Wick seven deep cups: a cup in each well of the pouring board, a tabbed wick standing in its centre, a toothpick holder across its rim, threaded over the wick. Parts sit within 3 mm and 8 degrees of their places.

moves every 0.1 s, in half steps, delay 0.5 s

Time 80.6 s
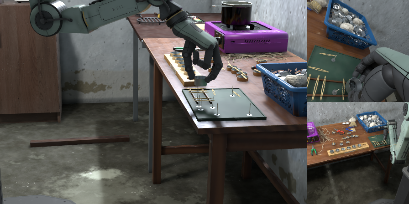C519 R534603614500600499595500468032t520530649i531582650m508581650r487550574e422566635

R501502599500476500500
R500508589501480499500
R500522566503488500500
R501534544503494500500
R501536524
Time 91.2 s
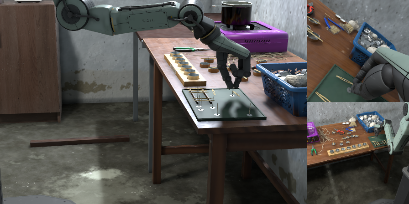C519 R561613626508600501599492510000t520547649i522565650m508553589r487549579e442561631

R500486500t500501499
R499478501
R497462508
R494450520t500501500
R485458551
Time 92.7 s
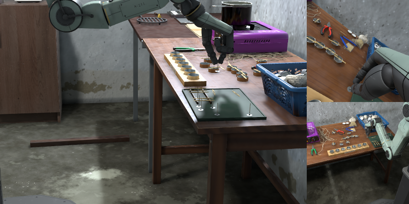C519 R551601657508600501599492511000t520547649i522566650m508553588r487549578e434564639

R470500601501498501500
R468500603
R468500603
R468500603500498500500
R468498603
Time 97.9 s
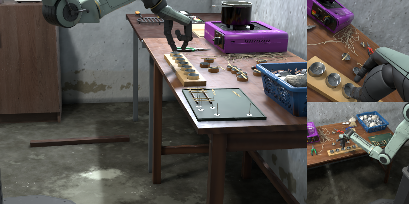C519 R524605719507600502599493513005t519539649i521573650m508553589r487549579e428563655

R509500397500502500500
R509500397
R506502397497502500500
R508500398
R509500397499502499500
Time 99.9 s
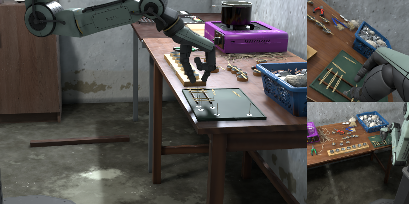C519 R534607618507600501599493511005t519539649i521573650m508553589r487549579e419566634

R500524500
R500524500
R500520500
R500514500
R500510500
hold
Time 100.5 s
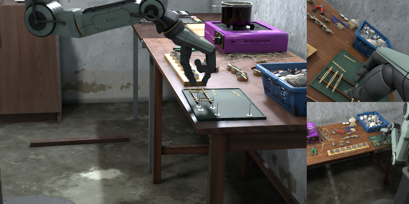C519 R534609618507600501599493511005t519539649i521573650m508553589r487549579e419566634

hold
Rt500502500i500499500
Rt500505500i500496500
hold
Rt500504500i500495500
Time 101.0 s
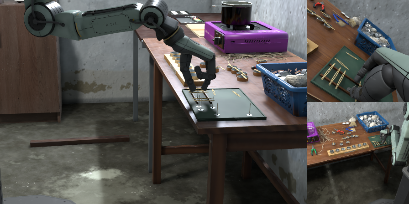C519 R534613618507600501599493510005t519539649i521573650m508553589r487549579e418566634

Rt500504500i500495500
Rt500504500i501495500
Rt500504500i501495500
Rt500504500i501496500
Rt500500499i500499499
Rt500500499m500500499r500500499
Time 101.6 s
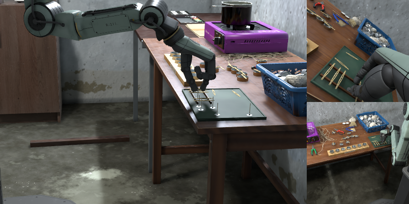C519 R534613618507600501599493510000t519544649i522569650m508553589r487549579e418566634

Rm500500498
hold
Rr500500499
hold
hold
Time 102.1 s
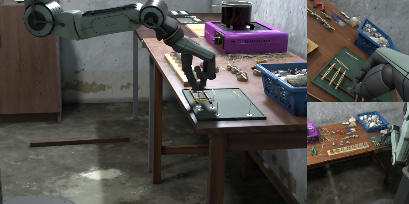C519 R534613618507600501599493510000t519546649i522565650m508553589r487549579e418566634

R500496500
R500492500
R500486500
R500478500
R500462508
R500450523
R496458554
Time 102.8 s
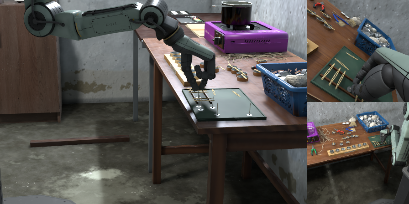C519 R534613618507600501599493510000t519546648i522565650m508553588r487549578e418566634

R493474585
R492488602
R492496607
R492500607t501501500
R494502606
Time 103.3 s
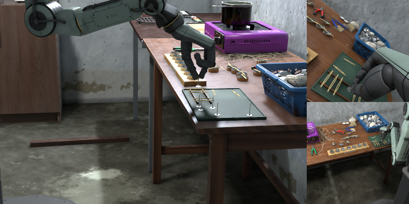C519 R534603622508600501599492510000t519546648i522565650m508553588r487549578e419566634

R491502606
R491500606501496501500t500501500
R492500607
R494500606
R494500606
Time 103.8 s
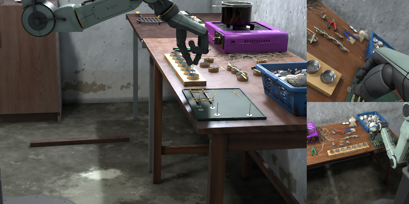C519 R531601651507600500599493510000t520546648i522565650m508553588r487549578e414567637

R491500606501498499500
R492498607
R491500606501498501500
R494500606
R494500606
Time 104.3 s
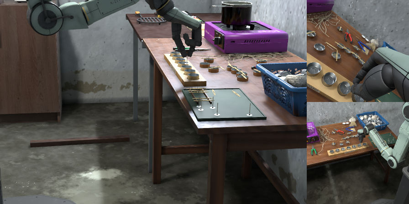C519 R529601680507600500599493512000t520546649i522565650m508553588r487549578e417567641

R492500602
R492500596
R493502582
R496508565
R498516541
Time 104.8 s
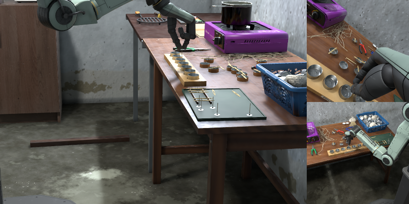C519 R526601710507600500599493513000t520547649i522565650m508553588r487549578e425565650

R497520523
R498514507
hold
hold
hold
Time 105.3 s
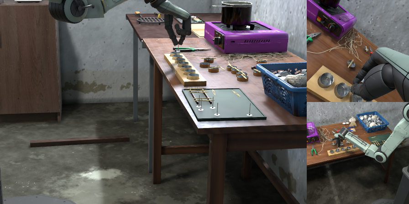C519 R524602733507600500599493513000t520547649i522565650m508553588r487549578e432561662

R500510500500498500500
R499520499
R499524499
R500522500
R500518500
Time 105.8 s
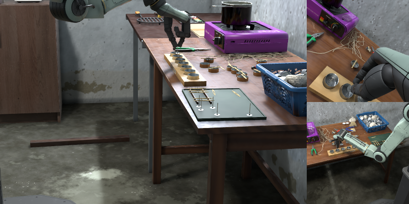C519 R524605734507600501599493513000t520547649i522565650m508553588r487549578e432561663

R500514500
R500510500
R500506500
hold
Rt500499500i500501500
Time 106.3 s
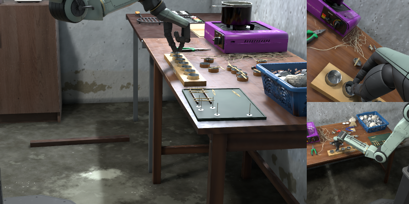C519 R524610734507600501599493514000t520547649i522565650m508553588r487549578e432561663

hold
Rt500498500i500501500
Ri500502500
Rt500497500i499503500m500500501r500500501
hold
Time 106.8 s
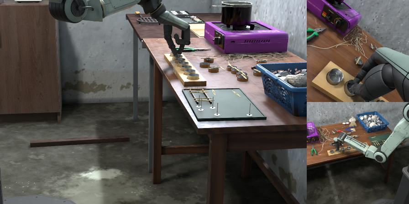C519 R524612734507600501599493514000t520546649i522565650m508553588r487549578e432561663

Ri500502500m500500502
Rr500500501
hold
hold
R499496499
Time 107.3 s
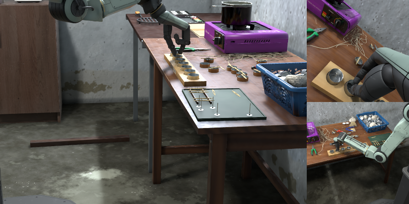C519 R524612734507600501599493514000t519544649i522568650m508553588r487549578e432561663

R499492499
R500484500
R500480497t500497500i499503500
R500476480t500496500i499504500
R502476456
R506484431
R506494414
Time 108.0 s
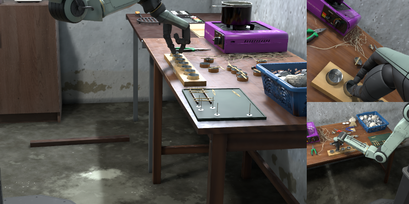C519 R523611734507600501599493514000t519543648i522569650m508553590r487549579e431561663

R505500404500502500500
R505500401
R506500400
R506500400
R505502401
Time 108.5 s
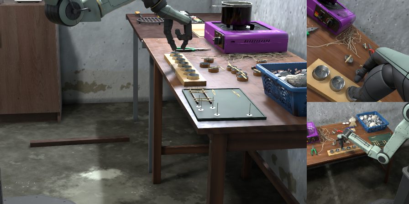C519 R524605723507600501599493514005t519539648i521573650m508553590r487549579e429563658

R505502401
R508500401499502499500
R508500401
R505502401
R505500401
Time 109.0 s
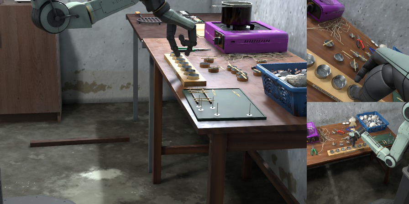C519 R526605695507600501599493513005t519539648i521573650m508553590r487549579e420566645

R505500401500502500500
R508498401
R506500400497502500500
R505502401497502500500
R505500401
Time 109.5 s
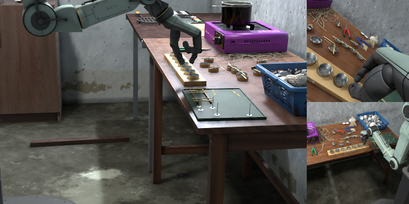C519 R528605667507600501599493513005t519539648i521573650m508553590r487549579e413567639

R506500400
R508500401
R506500403
R505500407499502499500
R505500412
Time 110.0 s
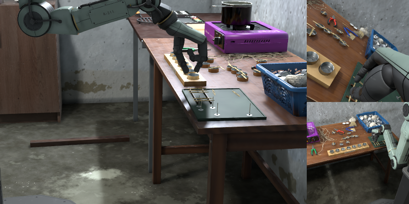C519 R530606639507600502599492511005t519539648i521573650m508553590r487549579e412567637

R504500427499502501500
R504502441
R504506458
R501508475
R499504487
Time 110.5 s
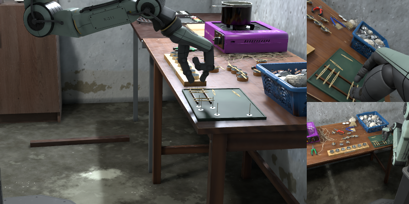C519 R532606613508600502599492511005t519539648i521573650m508553590r487549579e418566633

hold
hold
R501500501
hold
hold
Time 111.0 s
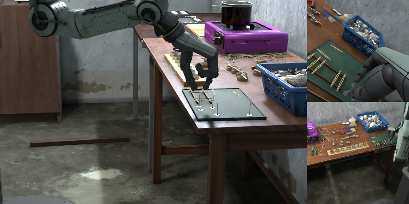C519 R533607600507600501599492510005t519539648i521573650m508553590r487549579e423566629

R500512500
R500524500
R500526500
R500522500
R499514501
R499508501
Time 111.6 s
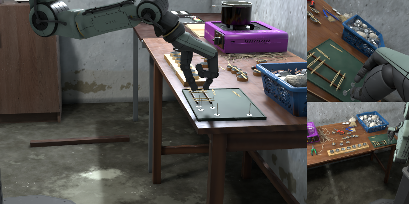C519 R533607600508600501599492510005t519539648i521573650m508553590r487549579e423566629

R500504500
hold
hold
Rt500501500
Rt500505500i500497500
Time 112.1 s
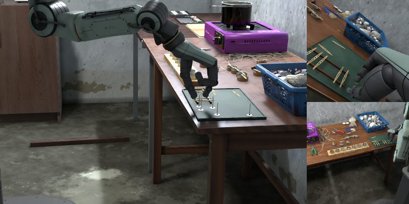C519 R533613600507600501599493510005t519539648i521573650m508553590r487549579e423566629

hold
Rt500504500i500496500
Rt500504500i500496500
Rt500504500
Rt500504500i501496500
Rt500504500i501496500
Rt500504500i501496500
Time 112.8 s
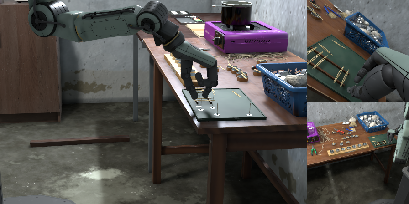C519 R533613600508600501599492510000t520543648i521571650m508553590r487549579e423566630

Rt500500499i500500499m500500499
Rt500500499r500500499
Rm500500498
hold
Ri500499500r500500499
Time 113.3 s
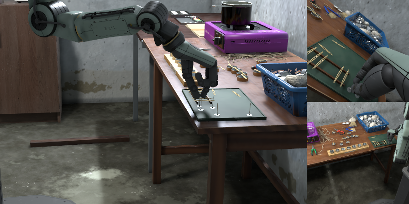C519 R533613600508600501599492510000t520548649i522566650m508553590r487549579e423566630

R500496500
R500490500
R500486500
R501480501
R500464508
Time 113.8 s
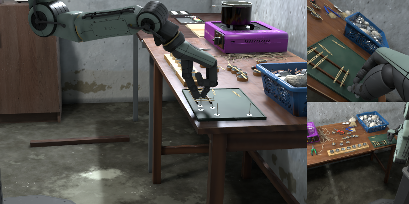C519 R533613600508600501599492510000t520547648i522567649m508553588r487549579e423566630

R500452520
R496460548
R494472578
R495486596
R497496600500498500500
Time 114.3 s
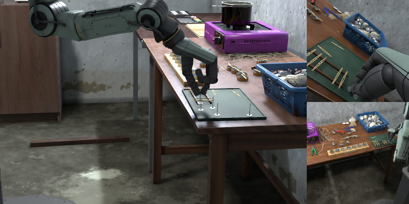C519 R533610600508600501599492510000t519547648i522566650m508553588r487549578e423566629

R495502602
R495500602
R495500602
R495500602
R494502600503498500500
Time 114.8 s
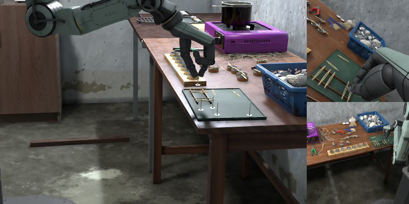C519 R532601616508600500599492510000t519547648i522566650m508553588r487549578e419566633

R494500600
R495500602501498501500
R495500602
R495500602
R495500602501498499500
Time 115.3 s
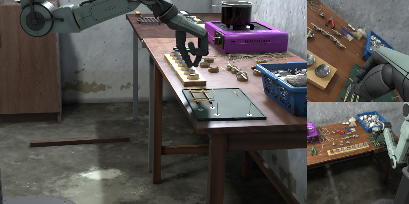C519 R530601644508600500599492511000t519547648i522566650m508553588r487549578e413567637

R495498602
R494500600501498501500
R495500602501498501500
R497500600
R495498596
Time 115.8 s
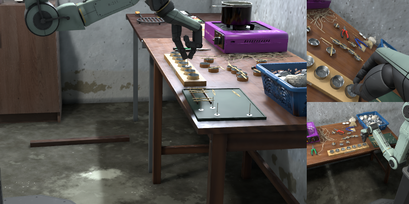C519 R528601672507600500599493512000t519547648i522566650m508553588r487549578e415567639

R494500589
R496506573
R496510559
R498516538
R500520520
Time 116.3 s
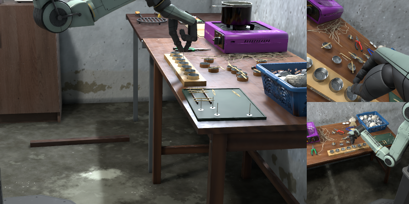C519 R527601701507600500599493513000t519547648i522566650m508553588r487549578e423565647

R501512507
hold
hold
R499510499
R500520500
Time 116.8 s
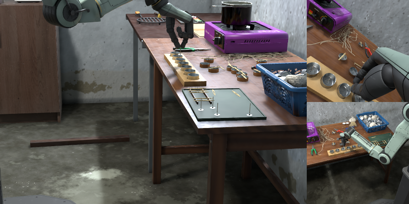C519 R525603720507600500599493513000t519547648i522566650m508553588r487549578e428563655

R500524500
R500522500
R500518500
R500514500
R500508500
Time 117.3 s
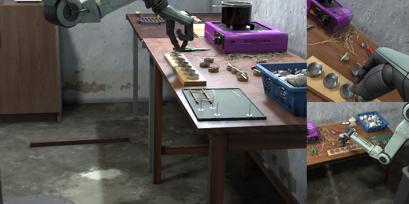C519 R525606721507600501599493513000t519547648i522566650m508553588r487549578e428563655

R500506500
hold
Rt500499500i500501500
hold
Rt500499500i500502500
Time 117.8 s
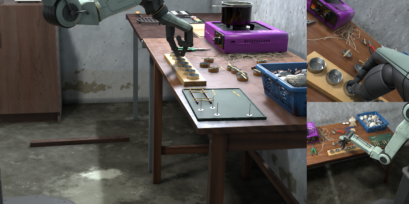C519 R525611721507600501599493513000t519547648i522566650m508553588r487549578e428563655

Rt500497500
Rt500497500m500500501r500500501
Rt500497500i499502500
Rm500500502r500500502
hold
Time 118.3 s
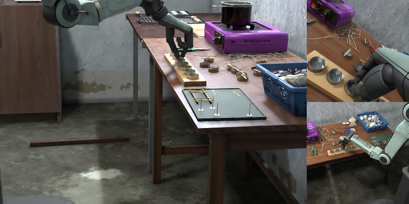C519 R525612721507600501599493513000t519547648i522567650m508553588r487549578e428564655

hold
R500496500
R500490500
R500484500
R502480496t500496500i499503500
R502476479i499504500
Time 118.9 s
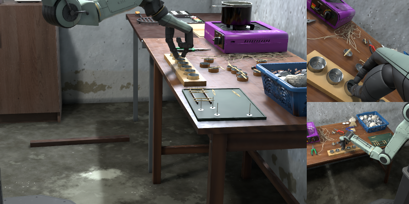C519 R525612721507600501599493513000t519543648i521570650m508553589r487548580e428564655

R505476456
R509484431
R510494413
R513500404
R513500401
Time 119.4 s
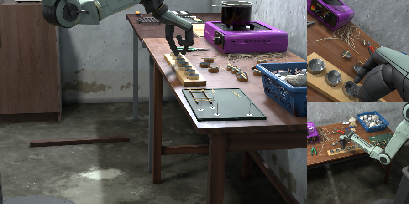C519 R525609720507600501599493513000t519542648i521570650m508553590r487549580e428563655

R512500400
R513500401
R513502401499502499500
R512500400
R512500400
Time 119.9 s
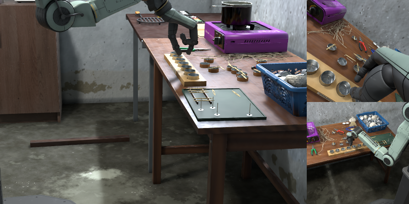C519 R528605701507600501599493513005t519539648i521574650m508553590r487549580e423565647

R513500401
R513502401499502501500
R513500401
R512500400499502499500
R512500400
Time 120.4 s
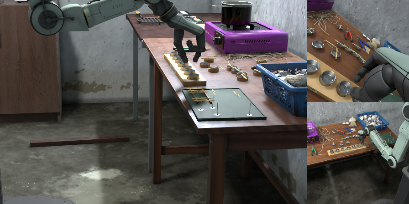C519 R532605673507600501599493513005t519539648i521574650m508553590r487549580e417567640

R513500401499502499500
R513498401
R513500401499502501500
R512500403
R510500407
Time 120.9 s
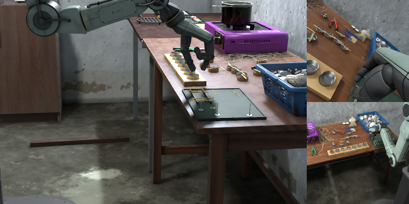C519 R536605645507600501599493512005t519539648i521574650m508553590r487549580e418567637

R512500414499502499500
R510500427
R507502441
R505506456
R503508472
